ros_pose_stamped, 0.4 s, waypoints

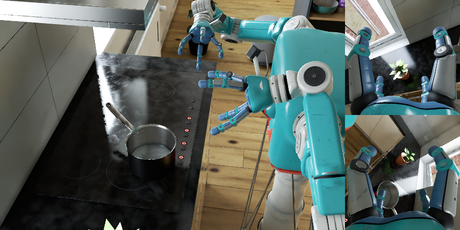R 366 -63 405, -7 96 -27, 99 9 7, 116, tips 0 -65 124, 65 0 124, 0 65 124, -65 0 124. L 291 374 560, 94 3 -33, 14 -93 33, 126, tips 0 73 123, 73 0 123, 0 -73 123, -73 0 123. Camera 257 1092 1132, 13 -75 -65, -99 -17 -1
right_pose: {position: {x: 0.3657, y: -0.0629, z: 0.4051}, orientation: {x: -0.519, y: -0.604, z: -0.428, w: 0.428}}
right_gripper: {position: 0.1160}
right_thumb: {thumb_x: 0.0000, thumb_y: -0.0649, thumb_z: 0.1236}
right_index: {index_x: 0.0646, index_y: 0.0000, index_z: 0.1238}
right_middle: {middle_x: 0.0000, middle_y: 0.0646, middle_z: 0.1238}
right_ring: {ring_x: -0.0646, ring_y: 0.0000, ring_z: 0.1238}
left_pose: {position: {x: 0.2909, y: 0.3737, z: 0.5600}, orientation: {x: 0.801, y: 0.157, z: 0.570, w: 0.094}}
left_gripper: {position: 0.1261}
left_thumb: {thumb_x: 0.0000, thumb_y: 0.0727, thumb_z: 0.1231}
left_index: {index_x: 0.0728, index_y: 0.0000, index_z: 0.1231}
left_middle: {middle_x: 0.0000, middle_y: -0.0728, middle_z: 0.1231}
left_ring: {ring_x: -0.0728, ring_y: 0.0000, ring_z: 0.1231}

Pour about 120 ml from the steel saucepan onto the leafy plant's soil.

right_pose: {position: {x: 0.4018, y: -0.0719, z: 0.3885}, orientation: {x: -0.570, y: -0.519, z: -0.448, w: 0.453}}
right_gripper: {position: 0.0952}
right_thumb: {thumb_x: 0.0000, thumb_y: -0.0542, thumb_z: 0.1234}
right_index: {index_x: 0.0548, index_y: 0.0000, index_z: 0.1235}
right_middle: {middle_x: 0.0000, middle_y: 0.0548, middle_z: 0.1235}
right_ring: {ring_x: -0.0548, ring_y: 0.0000, ring_z: 0.1235}
left_pose: {position: {x: 0.2910, y: 0.3737, z: 0.5600}, orientation: {x: 0.801, y: 0.157, z: 0.570, w: 0.094}}
